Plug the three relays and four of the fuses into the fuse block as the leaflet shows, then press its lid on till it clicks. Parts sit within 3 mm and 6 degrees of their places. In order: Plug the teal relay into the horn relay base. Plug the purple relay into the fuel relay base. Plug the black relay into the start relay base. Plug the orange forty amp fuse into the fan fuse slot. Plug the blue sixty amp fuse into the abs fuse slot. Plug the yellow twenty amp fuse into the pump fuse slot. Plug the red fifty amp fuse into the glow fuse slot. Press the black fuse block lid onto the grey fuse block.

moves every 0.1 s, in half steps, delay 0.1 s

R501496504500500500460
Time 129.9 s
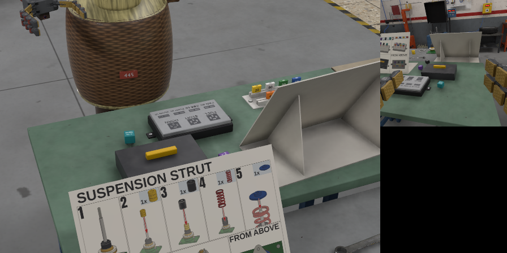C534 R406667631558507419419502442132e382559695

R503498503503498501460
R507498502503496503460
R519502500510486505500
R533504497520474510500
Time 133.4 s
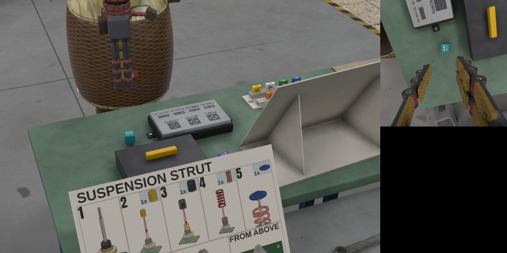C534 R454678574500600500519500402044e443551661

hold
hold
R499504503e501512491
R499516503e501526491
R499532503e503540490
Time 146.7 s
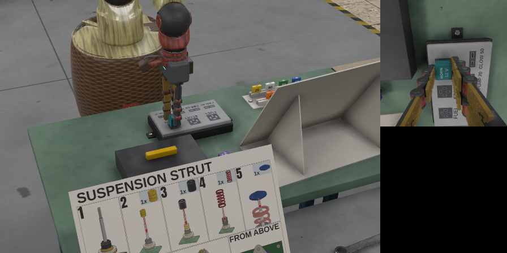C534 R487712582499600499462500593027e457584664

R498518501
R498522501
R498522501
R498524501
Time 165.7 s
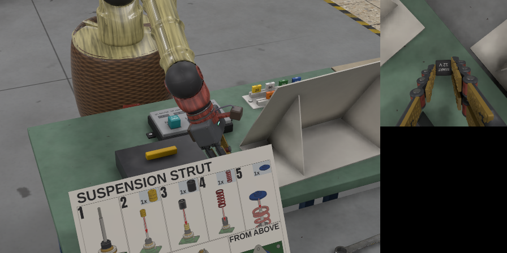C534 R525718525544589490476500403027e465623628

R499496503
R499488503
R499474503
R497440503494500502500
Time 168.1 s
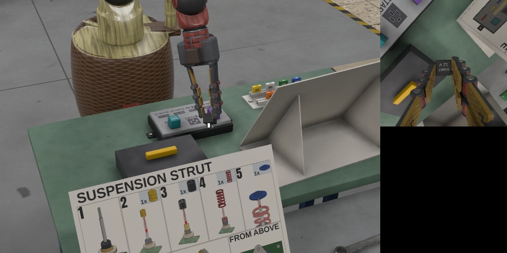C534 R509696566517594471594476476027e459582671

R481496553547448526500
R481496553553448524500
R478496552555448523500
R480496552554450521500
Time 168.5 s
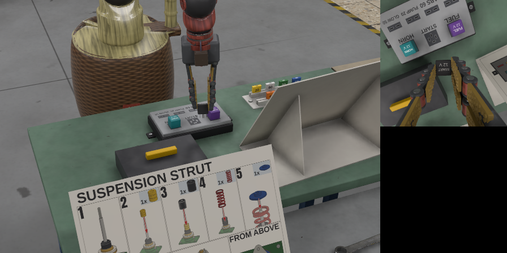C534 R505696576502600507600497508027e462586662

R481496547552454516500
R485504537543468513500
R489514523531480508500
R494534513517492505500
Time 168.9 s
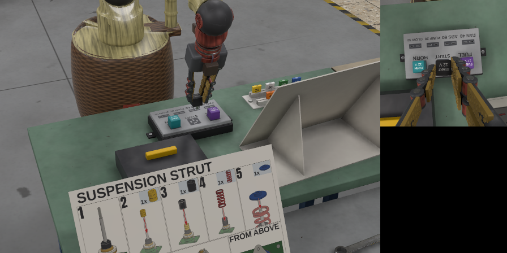C534 R502697584485592537593501536027e469597650

R496548506507498502500
R495542504
R496526501
R498510501
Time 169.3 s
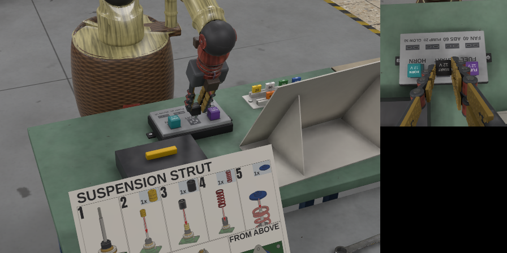C534 R501706585483589541592500538027e472603646

hold
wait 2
R496498501
R496502499
R496506499503500501500
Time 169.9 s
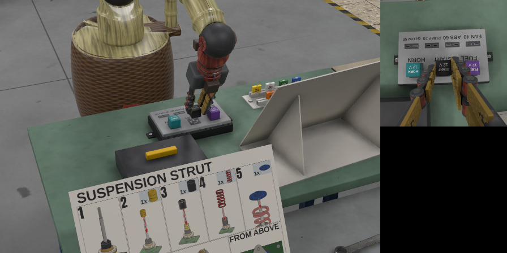C534 R502707585483590541592500538027e472604645

R496508501
R498510501
R497508503
R497508503
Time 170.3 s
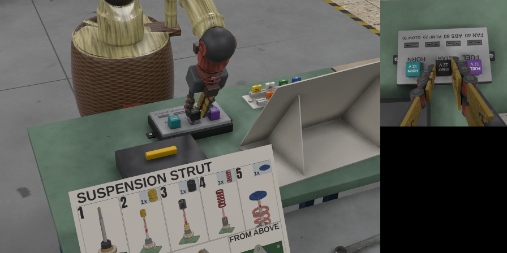C534 R501709585482589542592500538027e472605644

R499510503
R499512503
R499514503
R497518503
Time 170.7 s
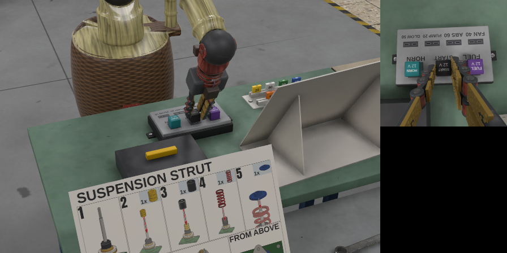C534 R501710585482589542592501538027e473606643

R497520503
R497522503
R497522503
R498498501500500500500
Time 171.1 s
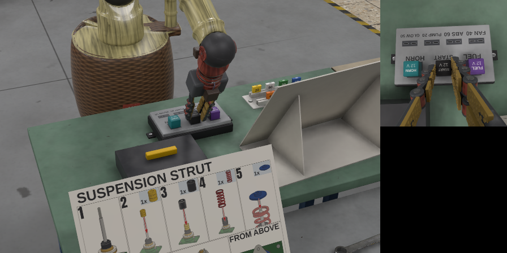C534 R501712585482589542592501538027e473607643

hold
hold
hold
R497498503497500499500
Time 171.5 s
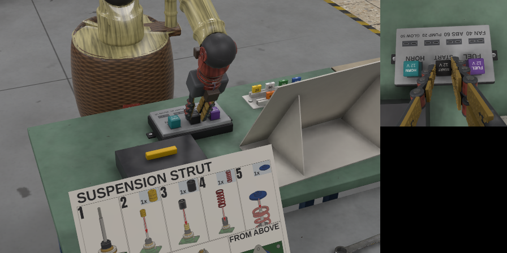C534 R501712585482589543592501538027e473607643

hold
hold
R497496503
R497494503
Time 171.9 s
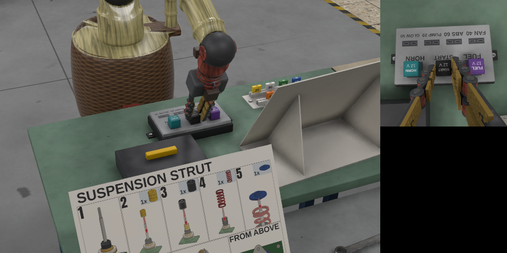C534 R501712585482589542592501538027e473607643

hold
hold
R499494503500500500512
hold
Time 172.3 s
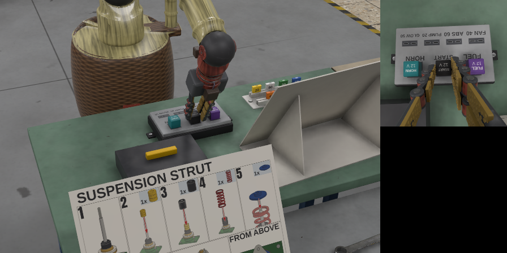C534 R501712585482589541592501538027e472606644

hold
hold
hold
hold
hold
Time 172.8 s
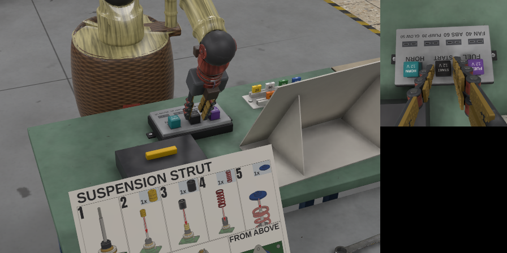C534 R501711585482589541592501538037e472606644

hold
R496492501
R496482501
R496468501497500499500
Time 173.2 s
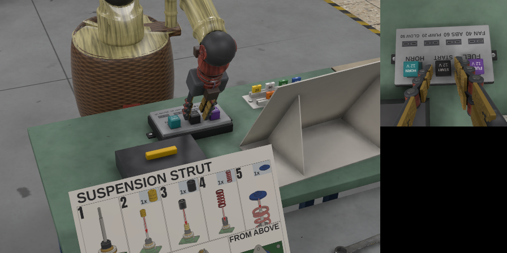C534 R501711585482589542592501538039e472606644

R499452503495502498500
R505450507488506496500
R516466516472514493500
R529486524458522489500
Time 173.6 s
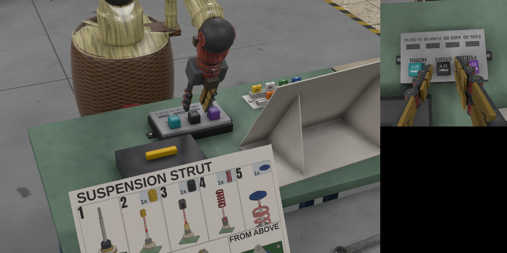C534 R502703585484591538593501536039e471601648

R541494532448532484500
R549496536443540478500
R552496539441544472500
R554494538446544466500
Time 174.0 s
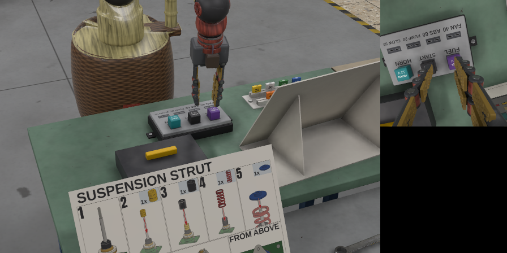C534 R510702591499600507599499516039e465584668

R554496540453544463500
R553496541463544462500
R553496543476542462500
R553496543490538465500
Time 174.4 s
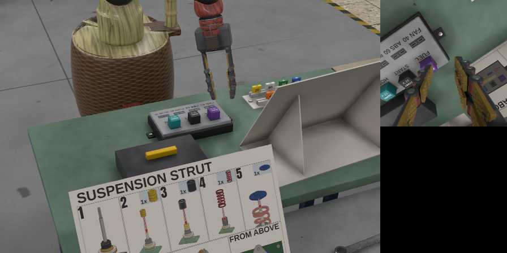C534 R521702599520594471596476488039e458576689

R553498543503538471500
R556498544510538475500
R554496545515536478500
R552496545519536481500
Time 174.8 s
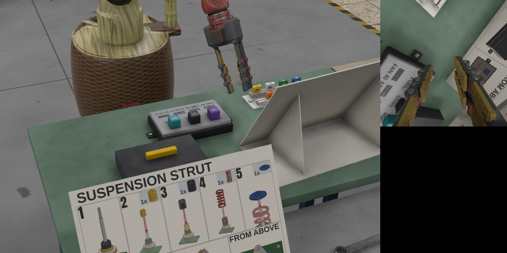C534 R533702608530588462582457463039e458575695

R552496545525538487500
R553498547534538494500
R553498547540538505500
R550498546543540514500
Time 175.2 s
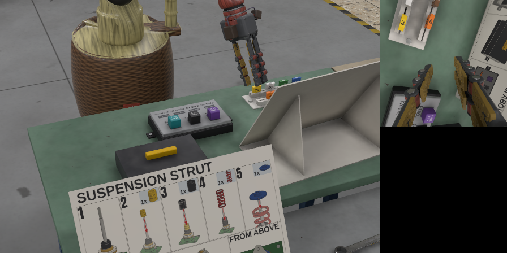C534 R544702617528591470564459436039e463576696

R549496544541540521500
R544498542536538523500
R533500533527528522500
R519508523519518519500
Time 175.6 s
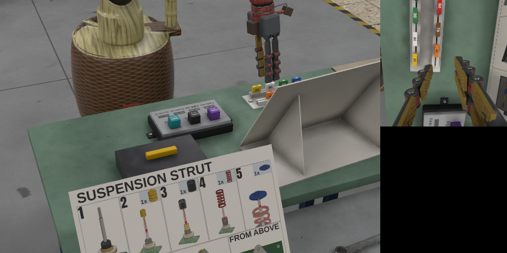C534 R554702626510599491546487412039e476580689

R507524513512510511500
R499536504506504504500
R496534501
R498520501
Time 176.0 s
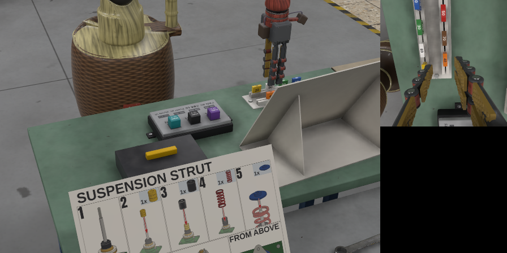C534 R557707629500600500538500407039e484585685

hold
hold
hold
hold
